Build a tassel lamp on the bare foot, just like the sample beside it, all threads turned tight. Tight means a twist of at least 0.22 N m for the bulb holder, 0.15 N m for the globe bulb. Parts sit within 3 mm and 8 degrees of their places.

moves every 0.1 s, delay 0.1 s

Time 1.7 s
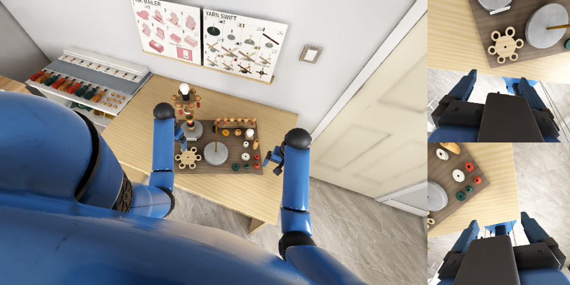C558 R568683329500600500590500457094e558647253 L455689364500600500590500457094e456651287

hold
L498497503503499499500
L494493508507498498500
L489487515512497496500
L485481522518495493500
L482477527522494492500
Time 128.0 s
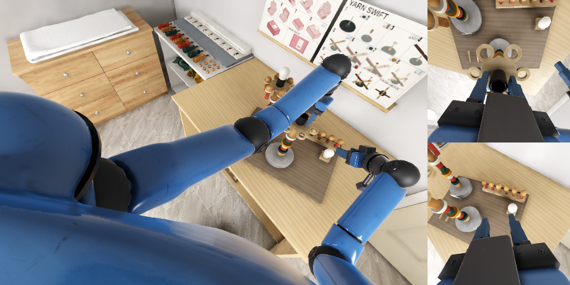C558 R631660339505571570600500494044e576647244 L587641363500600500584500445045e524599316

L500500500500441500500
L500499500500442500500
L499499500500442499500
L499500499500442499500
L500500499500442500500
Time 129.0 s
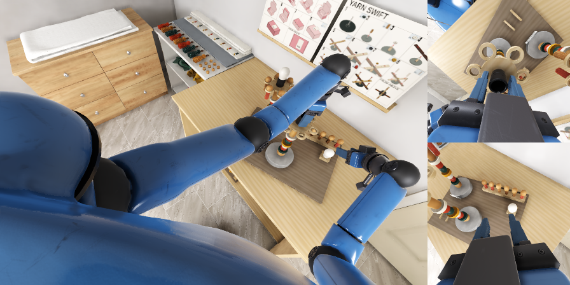C558 R631661339505571570600500494044e576647244 L587642363500600500484500599045e523599316

L500499500500466500500
L499500500500488500500
hold
L500500499500500500492
hold
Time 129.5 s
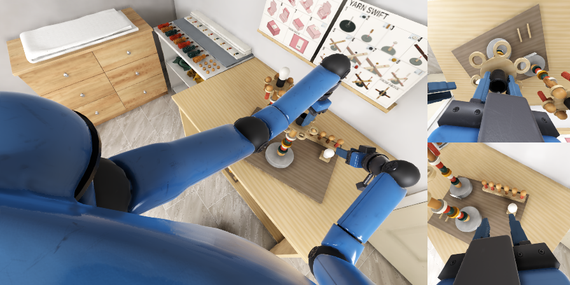C558 R631660339505571570600500494044e576647244 L586642363500600500464500593036e523599316

L500499500500501500492
hold
L500499500500504500500
L500500500500524500500
L500501500500546500500
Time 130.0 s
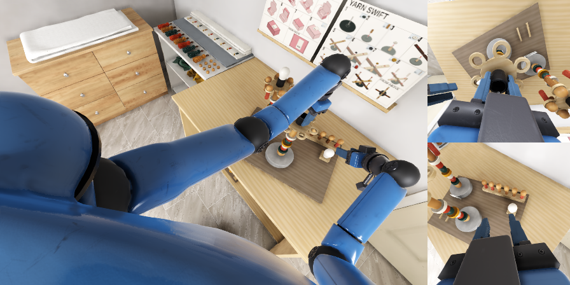C558 R631660339505571570600500494044e576647244 L586642363500600500489500599035e524599316

L500501500500556500500
L500502500500558500500
L500502500500559500500
L500502500500559500500
L500502500500558500500
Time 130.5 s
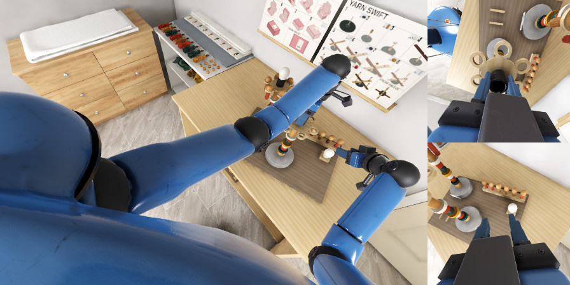C558 R631660339505571570600500494044e576647244 L587642363500600500584500555035e524599316

L500502500500558500500
L500502500500558500500
L500502500500559500500
L500502500500559500500
L500502500500558500500
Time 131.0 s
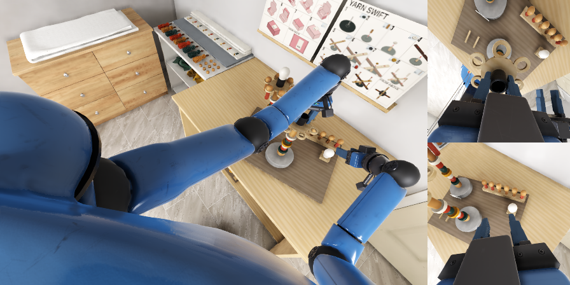C558 R631660339505571570600500494044e576648244 L587642363500600500592500460035e524599316

L500502500500558500500
L500502500500559500500
L500502500500559500500
L500502500500558500500
L500502500500558500500
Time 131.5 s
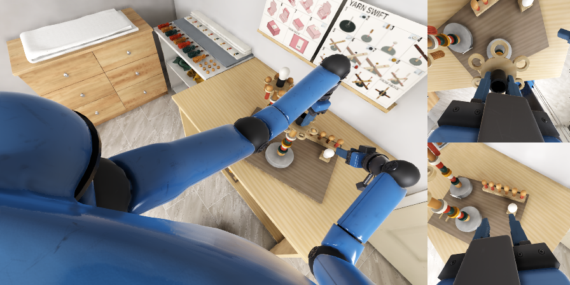C558 R631660339505571570600500494044e576648244 L587642363500600500495500400035e524599316

L500502500500558500500
L500502500500559500500
L500502500500559500500
L500502500500558500500
L500502500500558500500
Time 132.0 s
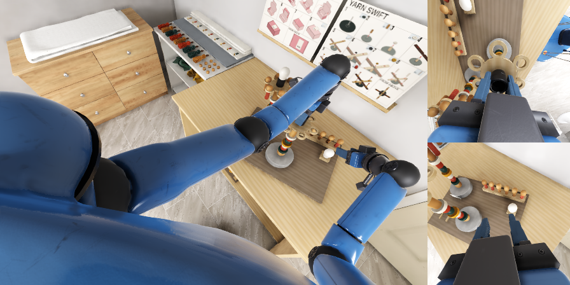C558 R631660339505571570600500494044e576648244 L587642363500600500414500449035e524599316

L500502500500558500500
L500502500500558500500
L500501500500559500500
L500499500500555500500
L500499500500534500500
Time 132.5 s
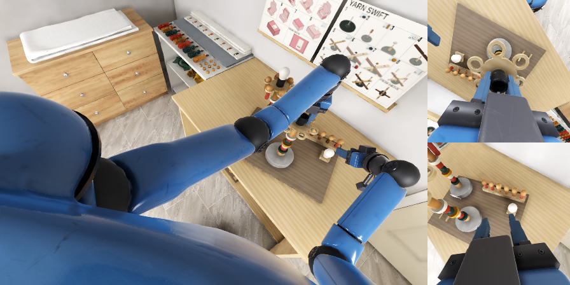C558 R631660339505571570600500494044e576647244 L587642363500600500415500552035e524599316

L500499500500512500500
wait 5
L500498500
hold
hold
L500498500500500500510
hold
hold
hold
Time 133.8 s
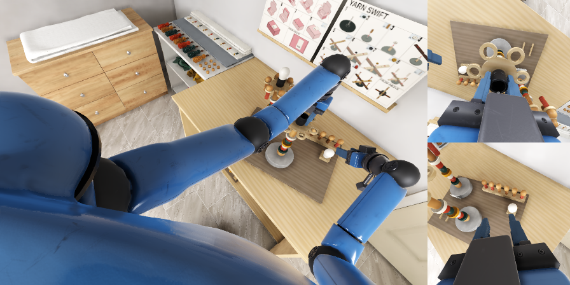C558 R631660339505571570600500494044e576647244 L586642363500600500421500561035e523599316

hold
hold
L499501499500487500500
L499500499500463500500
L500500499500447500500
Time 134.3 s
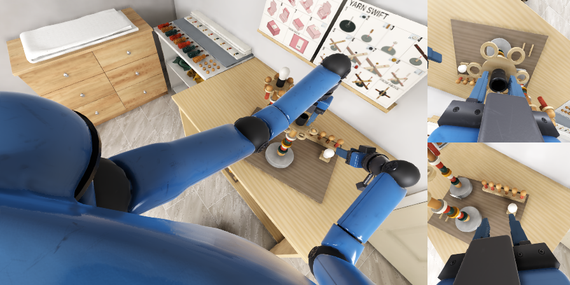C558 R631661339505571570600500494044e576647244 L586642363500600500408500539045e523599316

L500500500500443500500
L500500500500442500500
L500499500500441500500
L500499500500442500500
L499500500500442500500
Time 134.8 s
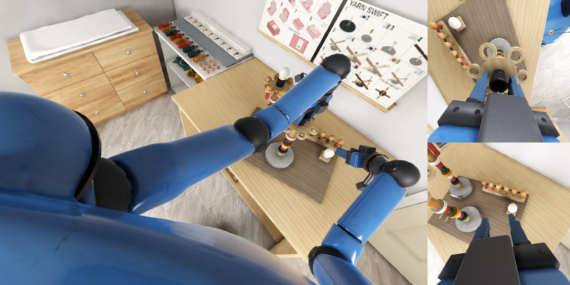C558 R631661339505571570600500494044e576647244 L587642363500600500417500445045e523599316

L499500500500442500500
L500500499500442500500
L500499499500442500500
L500499500500441500500
L500500500500442500500
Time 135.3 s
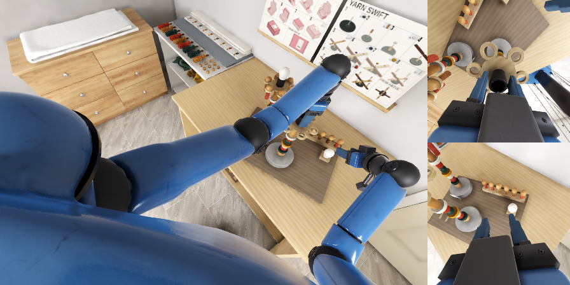C558 R631661339505571570600500494044e576647244 L587642363500600500522500403045e523599316

L500500500500442500500
L499500500500442500500
L499499500500441500500
L500499500500442500500
L500500499500442500500
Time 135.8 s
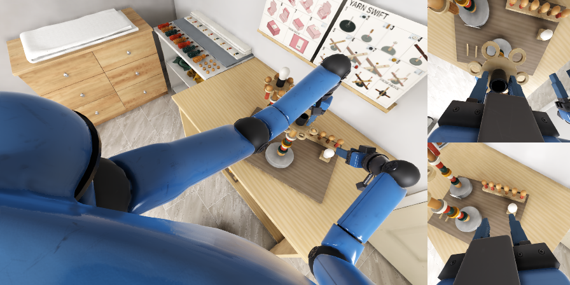C558 R631661339505571570600500494044e576647244 L586642363500600500594500465045e524599316

L500500499500442500500
L500500500500442499500
L500499500500441499500
L499500500500441500500
L500499500500442500500
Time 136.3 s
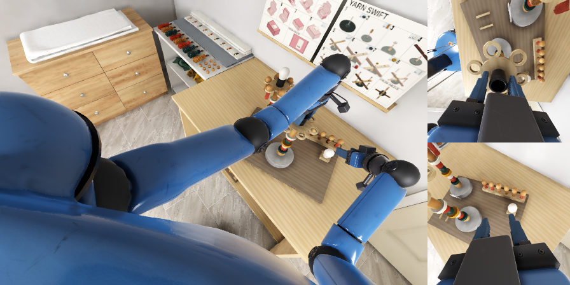C558 R631660339505571570600500494044e576647244 L586642363500600500565500576045e523599316

L500499500500442500500
L500500499500442500500
L500500500500442500500
L500500500500455500492
L500499500500478500500
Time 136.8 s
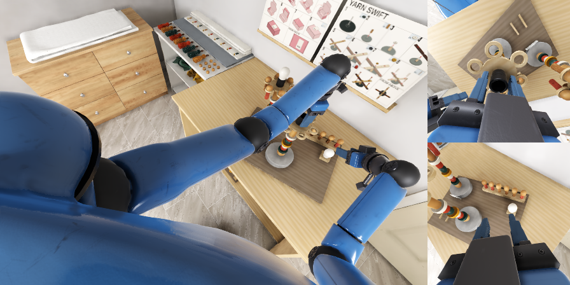C558 R631661339505571570600500494044e576647244 L587642363500600500470500595045e523599316

hold
hold
L499500500500500500492
hold
hold
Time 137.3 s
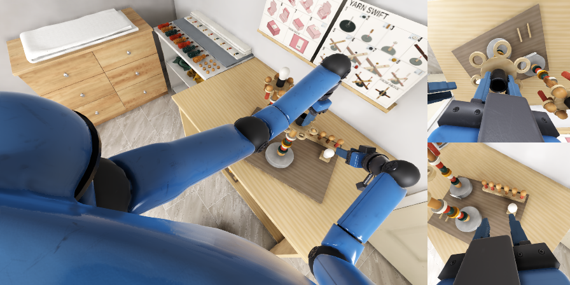C558 R631661339505571570600500494044e576647244 L586642363500600500465500593035e523599316

hold
L500500499500514500492
L500501499500537500500
L500502500500553500500
L499502500500558500500
L499503500500558500500
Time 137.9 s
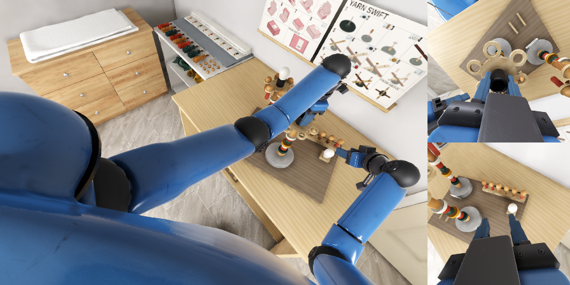C558 R631660339505571570600500494044e576647244 L587642363500600500532500595035e524599316

L500503500500558500500
L500503500500558500500
L500503500500559500500
L500503500500559500500
L500503500500559500500
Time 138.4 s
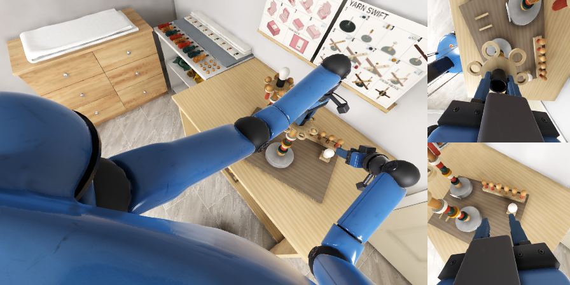C558 R631660339505571570600500494044e576648244 L587642363500600500597500525035e524599316

L500503500500558500500
L500503500500558500500
L500503500500559500500
L500503500500559500500
L500503500500559500500
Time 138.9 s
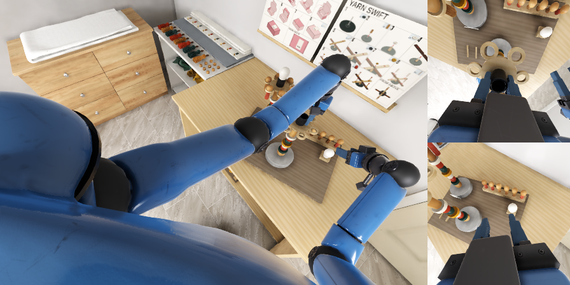C558 R631660339505571570600500494044e576648244 L587642363500600500566500425035e524599316

L500503500500558500500
L500503500500558500500
L500503500500559500500
L500503500500559500500
L500503499500558501500
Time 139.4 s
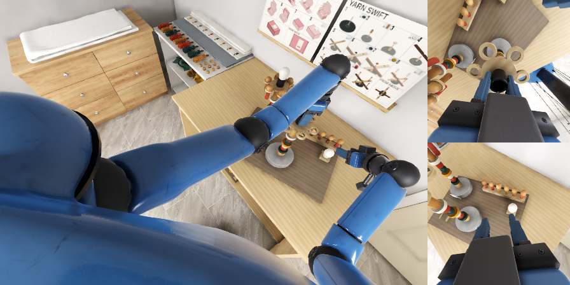C558 R631660339505571570600500494044e576648244 L587642363500600500463500407035e524599316

L500503499500558501500
L500503499500559500500
L500503499500559500500
L500503499500559500500
L500502499500558500500
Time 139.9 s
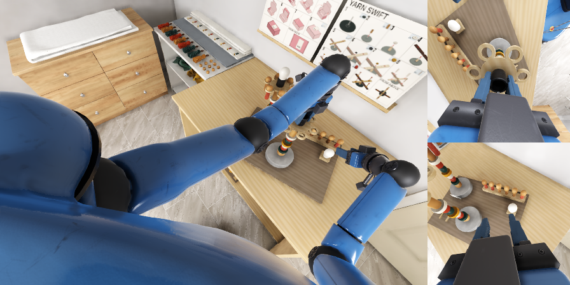C558 R631660339505571570600500494044e576647244 L587642363500600500400500502035e523599316

L500501499500558500500
L500500499500546500500
L500500499500522500500
hold
hold
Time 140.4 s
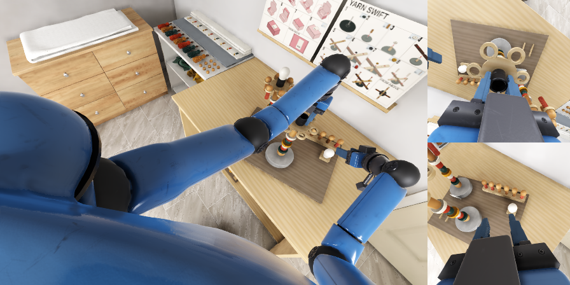C558 R631661339505571570600500494044e576647243 L587642363500600500420500561035e523599316

L500500500500500500510
hold
hold
hold
hold
hold
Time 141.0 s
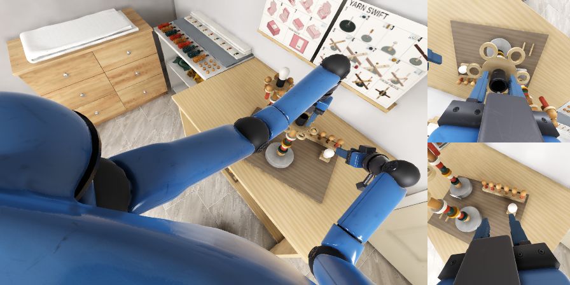C558 R631660339505571570600500494044e576647244 L587642363500600500421500561045e523599316

L499499499500496500500
L499499499500476500500
L500500500500454500500
L500500500500444500500
L500499500500442500500
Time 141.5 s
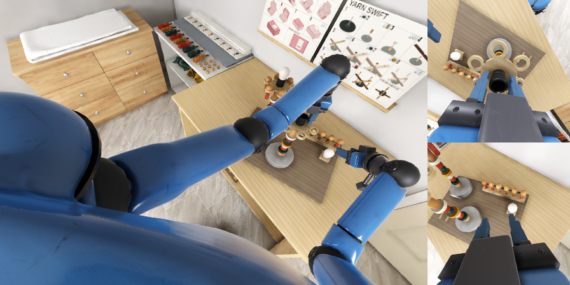C558 R631660339505571570600500494044e576647244 L586642363500600500400500508045e523599316

L500499500500441500500
L500500500500441500500
L500500500500442500500
L499500499500442500500
L499499499500441500500
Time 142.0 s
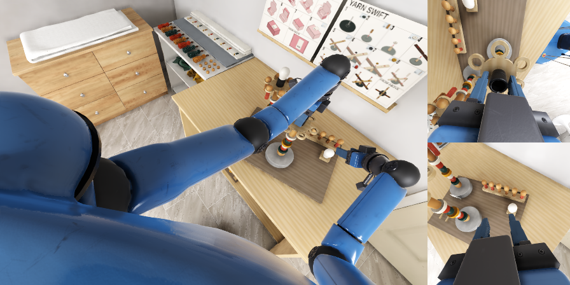C558 R631660339505571570600500494044e576647244 L586642363500600500448500414045e523599316

L500500500500441500500
L500500500500442500500
L500500500500442500500
L500499500500442500500
L500499500500442500500
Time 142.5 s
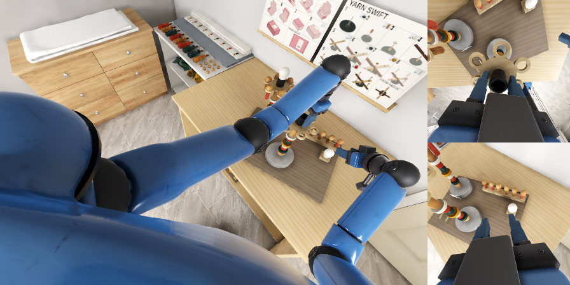C558 R631661339505571570600500494044e576647244 L586642363500600500553500415045e523599316

L500500500500441500500
L500500500500441500500
L500499499500442499500
L499499499500442499500
L499500500500441500500
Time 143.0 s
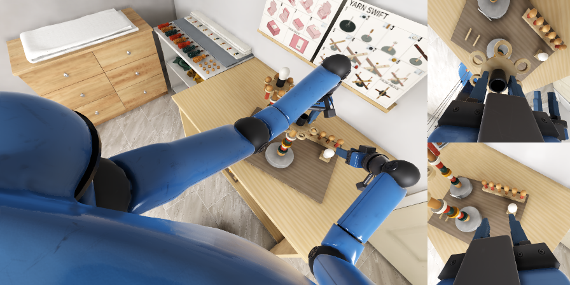C558 R631661339505571570600500494044e576647244 L586642363500600500598500520045e523599316

L500500500500445500492
L500500500500466500500
L500500500500488500500
L500499500500498500492
L500499500500500500492
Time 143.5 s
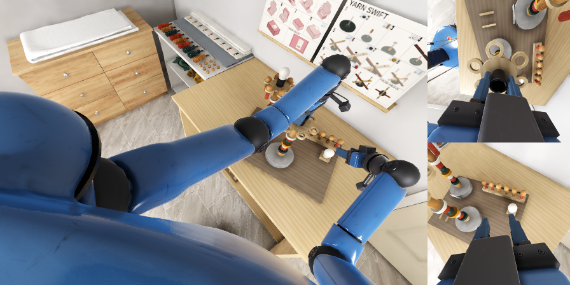C558 R631661339505571570600500494044e576647244 L586642363500600500581500559036e523599316

hold
L500499500500505500500
L500500500500525500492
L500501500500546500500
L500501500500556500500
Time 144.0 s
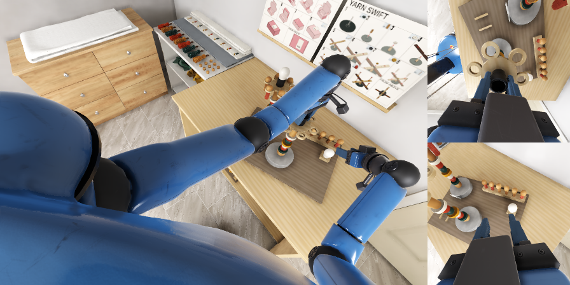C558 R631660339505571570600500494044e576647244 L587642363500600500597500526036e524599316

L500502500500558500500
L500502500500559500500
L500502500500559500500
L500502500500559500500
L500502500500559500500
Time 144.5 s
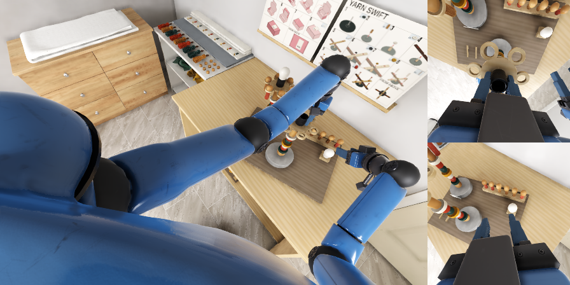C558 R631660339505571570600500494044e576647244 L587642363500600500567500425036e524599316

L500502500500559500500
L500502500500558500500
L500502500500558500500
L500502500500559501500
L500502500500559501500
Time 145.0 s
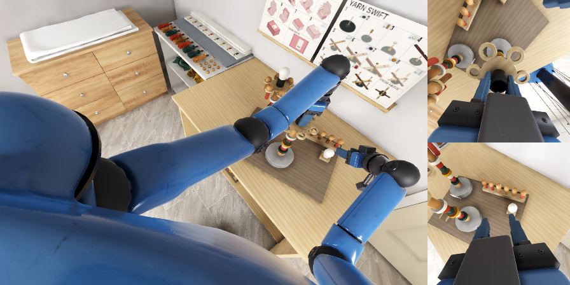C558 R631660339505571570600500494044e576648244 L587642363500600500463500407036e524599316

L500502499500558500500
L500502500500558500500
L500502500500559500500
L500502499500559500500
L500502500500559500500
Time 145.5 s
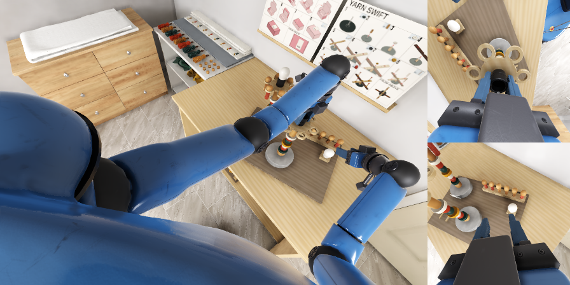C558 R631660339505571570600500494044e576647244 L587642363500600500400500502036e524599316

L500501500500559500500
L500499500500554500500
L500499500500534500500
hold
hold
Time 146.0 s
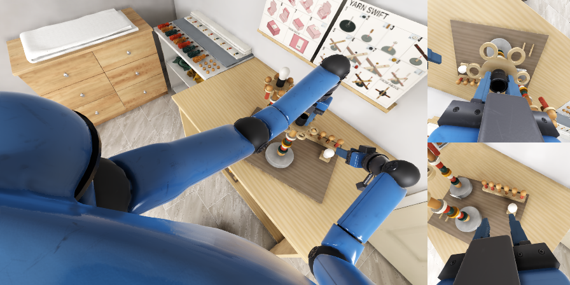C558 R631660339505571570600500494044e576647244 L586642363500600500421500561036e523599316

hold
L500499500500500500510
hold
hold
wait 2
L499500499
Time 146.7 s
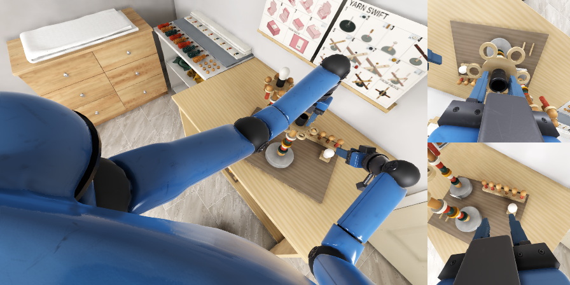C558 R631660339505571570600500494044e576647244 L587642363500600500421500561046e523599316

L499500499500487500500
L500500499500464500500
L500500500500448500500
L500500500500442500500
L500499500500441500500
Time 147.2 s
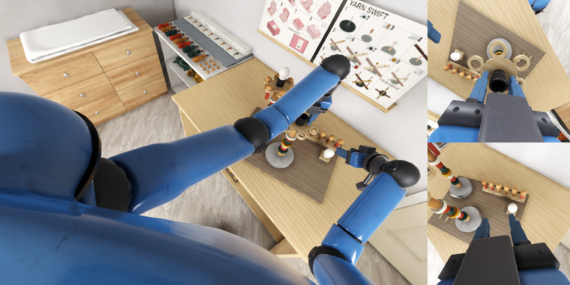C558 R631661339505571570600500494044e576647244 L587642363500600500400500497046e523599316

L500499500500442500500
L499500500500442500500
L499500500500442500500
L500500499500441500500
L500499499500442500500
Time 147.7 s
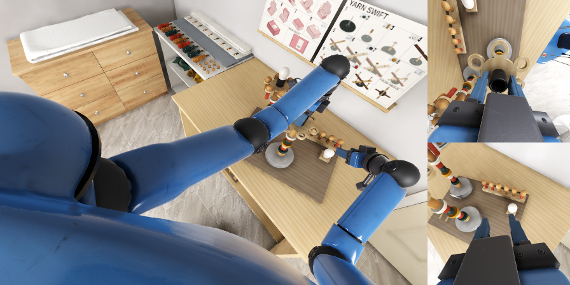C558 R631661339505571570600500494044e576647244 L586642363500600500448500415046e523599316

L500500500500442500500
L500500500500441500500
L500499500500442500500
L500499500500442500500
L499500500500442500500
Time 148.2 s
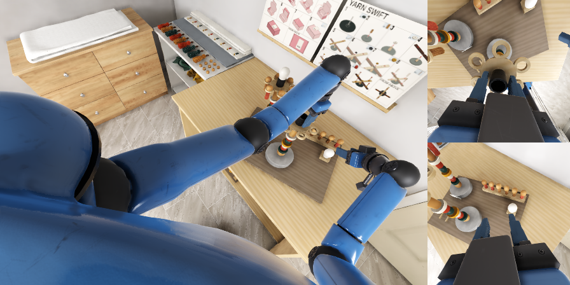C558 R631661339505571570600500494044e576647244 L587642363500600500552500415046e524599316

L499500499500442500500
L500500500500442500500
L500499500500442499500
L500499500500442499500
L500500500500442500500
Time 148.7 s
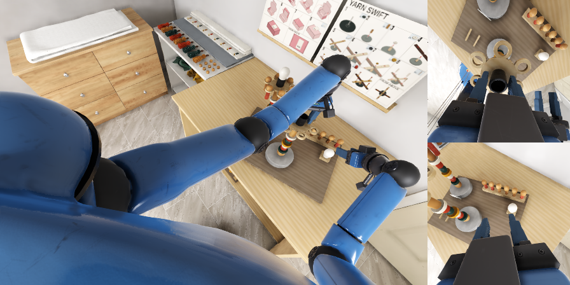C558 R631661339505571570600500494044e576647244 L586642363500600500600500508046e523599316

L500500500500441500500
L500499499500441500500
L499499499500442500500
L500499500500442500500
L500500500500442500500
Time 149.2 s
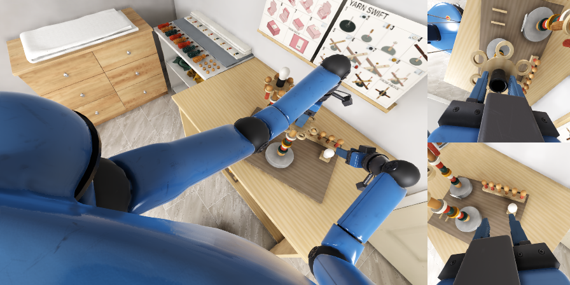C558 R631660339505571570600500494044e576647244 L586642363500600500528500596046e524599316

L500500500500442500500
L500500500501455500492
L500500500501478500500
hold
hold
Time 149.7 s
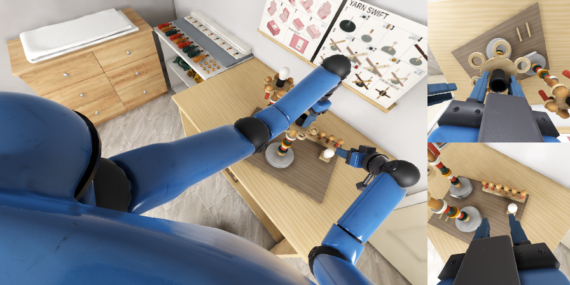C558 R631661339505571570600500494044e576647244 L587642363500600500465500594046e524599316

hold
L499499500500500500492
hold
hold
L500500499500513500500
